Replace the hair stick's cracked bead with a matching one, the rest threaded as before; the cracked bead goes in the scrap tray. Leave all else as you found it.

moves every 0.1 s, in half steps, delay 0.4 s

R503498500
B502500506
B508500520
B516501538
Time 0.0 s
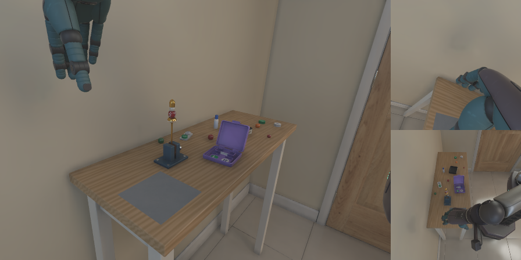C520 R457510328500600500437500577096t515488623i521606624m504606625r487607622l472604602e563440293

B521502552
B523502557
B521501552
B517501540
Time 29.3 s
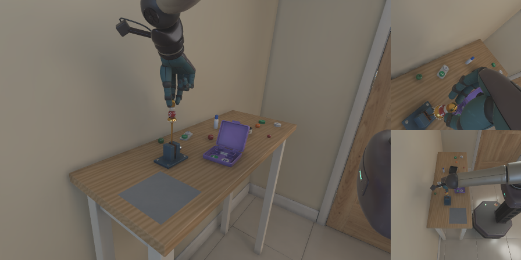C520 R486533395499600500535501594022t515528625i523565625m506565626r490540566l479539559e539447309

hold
R503498497499512498500
hold
hold
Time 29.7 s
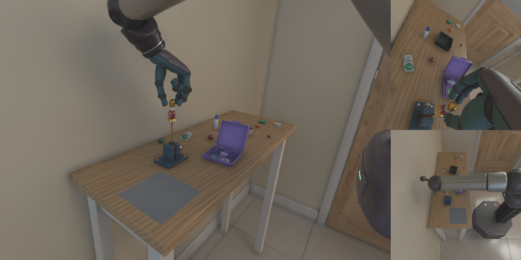C520 R486533395499600501590500543022t515528625i523565625m506565626r490540566l479539559e525465320

R504500502t500504500i500498500m500497500
R504500502500496500500t500506500i500495500m500494500
R504498502500492500500t500506500
R504498499500480500500t500506500i500495500m500494500
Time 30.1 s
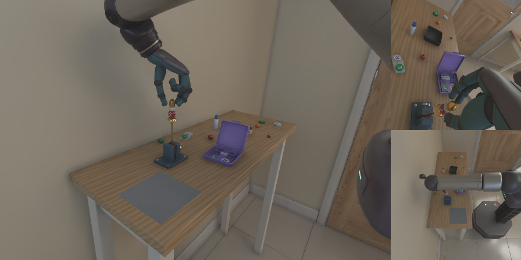C520 R486533395500600500592500539022t515528625i523565625m506565626r490540566l479539559e524466321

R504498499500444500500t500506500i500495500m500494500
R504498499500406500500t500501499i500495500m500499499
R504498499500378500500i500495500
R504498499500366500500t500510497i500498499m500495498
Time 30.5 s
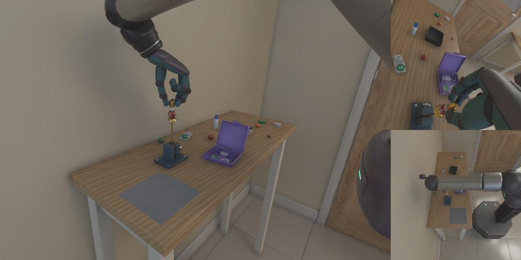C520 R486533395500600500591500541013t515533625i523561625m506560626r490540566l479539559e524465321

R504498499500362500500t501517495i499496498m500492497r500500498l500500498
R504498499501360502500t501522493i498494497m500490496r500500497
R504498499501360502500i498493497l501500497
R504498499501364502500m499491496r500500497
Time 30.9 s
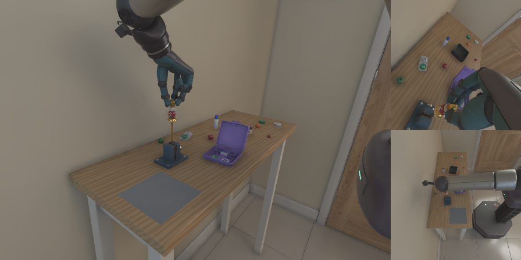C520 R486533395500600499550501587010t516533625i524557626m506559625r490540566l479539559e534453310

R504498499501382502500r500500497l501501498
R504498499503400503500l500500498
R504498502503414503500i499492497r500500497l500500498e573462611
R504498502501422502500e567476611
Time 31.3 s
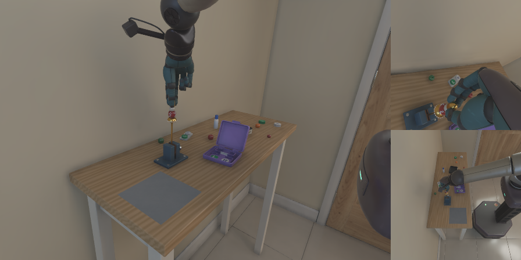C520 R486533395501600499471502596007t516535625i523558625m507558625r490540563l479539556e551436317

R504498502501424502500r500501497l500501498e563486612
R503496503498426501500e559494610
R503496503498426501500e551504604
R503496503498420501500t500518494r499501499l500501499
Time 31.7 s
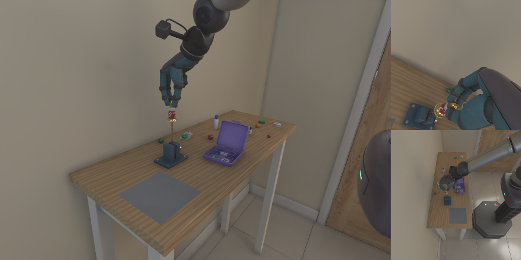C520 R486533395501600500426501567006t516536625i524558625m506558625r491540559l479539554e564428335

R501496502498408504500e543526613
R501496502498394504500
R501496502497382503500r500501499l500501499
R501496502497370503500
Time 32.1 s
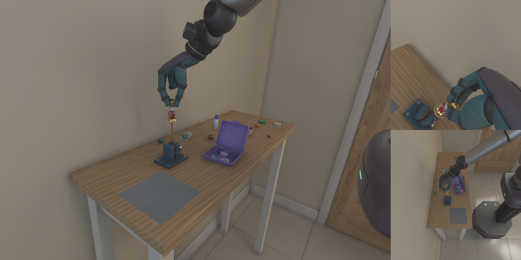C520 R486533395502600501404502529006t516536625i524558625m506558626r490541557l479541552e573428353

R501496502497364503500
R501496502497362503500i498492497r500501499
R501496502497362500500
R500496500497364500500
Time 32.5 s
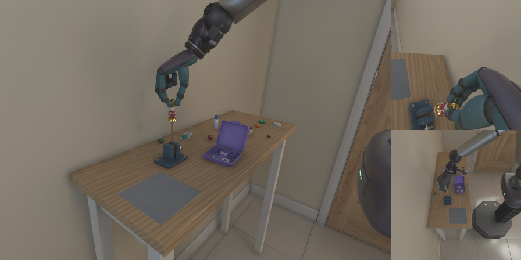C520 R486533395501600501406502465007t516536625i524558625m506558626r490542556l478542551e576435371

R500496500499370498500
R500498500499384498500
R502498499499422498500
R502496499499460498500
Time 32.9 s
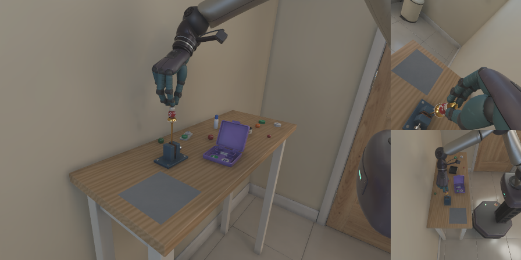C520 R486533395500600501461501408007t516536625i524558625m506558626r490543556l478542551e567450385

hold
hold
Rt499516494i498493497m500492496
Rt498513495i498494498m500493497
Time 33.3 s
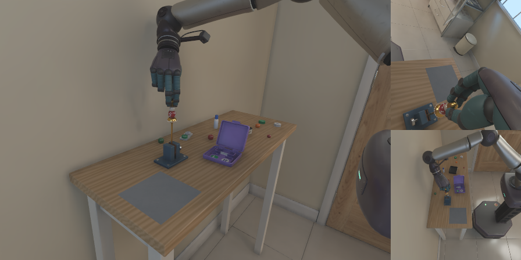C520 R486533396500600500511500401007t516536625i524558625m506558626r490543556l478542551e557460387

hold
hold
R503494497
hold
hold
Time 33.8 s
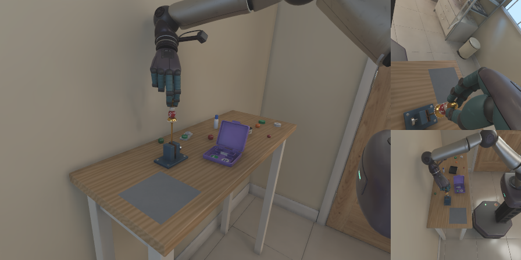C520 R486533396500600500513500401007t516536625i524558625m506558626r490543556l478542551e556461387

hold
Rt500507498i499497499m500497499
R502494499500504500500t500499500i500501500m500501500
R502494499500510500500t500498500i500503500m500503500
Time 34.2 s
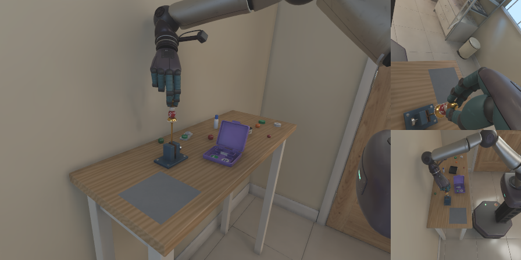C520 R486533395500600500513500401008t515535625i523558625m506558626r490543556l478542551e556461387

R502496499500520500500t500496500i500504500m500505500
R504498499500556500500t500494500i500507500m500507500r500499502l500499502
R504500499500594500500t500494499i500505500m500505499r500499503e565436490
R504498499500622500500t500497499i500503500r500498507l501498506
R504498499500634500500r500499506l500499503
R504498502501638502500t500501500r500499504
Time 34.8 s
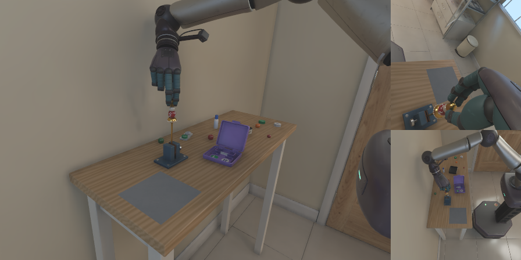C520 R486532395500600500505500400015t515531625i523562625m506562626r490543556l478542551e559458387

R504500502501640502500r500500502l501499503
R506500500501640502500r500500502
R506500500501638502500r500500502l501499503
R506498500501624502500r500500502l500500502
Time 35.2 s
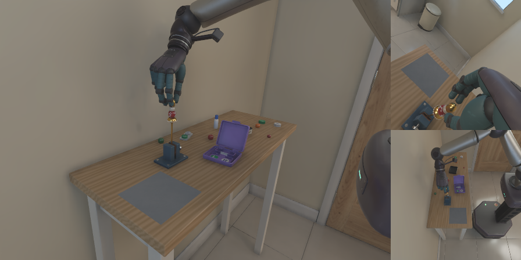C520 R486532395501600500441500419023t515527624i524566625m506566625r490540563l478540556e572443381

R504498499501608502500
R503498500501596502500
R502496499501588502500
R502496499501582502500e450490388
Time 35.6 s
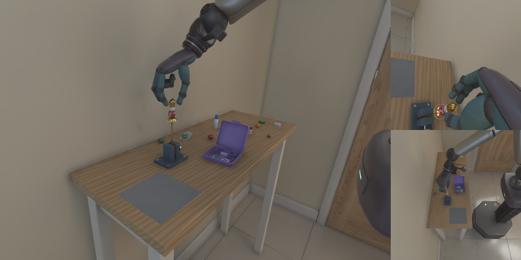C520 R486533395501600500401501486022t515528624i523566625m506566625r490540565l479539559e577431364

R502494499501578502500e446500389
R500496500503578500500e442510387
R500496500503582500500e433520384
R500496500503586500500
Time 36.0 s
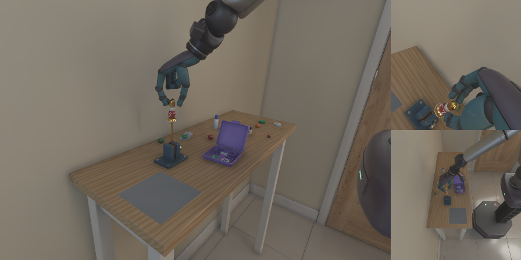C520 R486533395501600499409501541022t515528624i523566625m506566625r490540566l479539560e570427346

R500494503504594499500
R500494503504610499500e411570382
R498492501504624499500
R500492500504634499500
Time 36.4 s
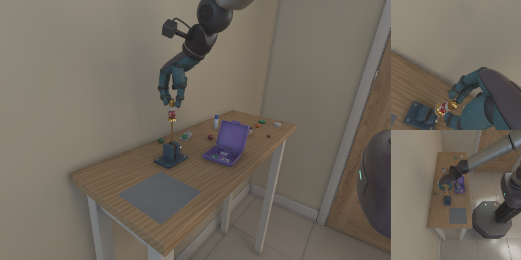C520 R486533394500600498436502577022t515528624i523566625m506566625r490540566l479539560e560429328

R500494500504638499500
R502498499502640499500
R500500497500638497500
R503500497500630497500
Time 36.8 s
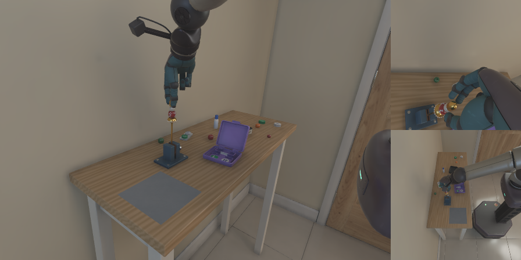C520 R486533395500600499495501600022t515528624i523566625m506566625r490540566l479539560e544442312

R503500497500612497500
R503500497499574498500
hold
hold
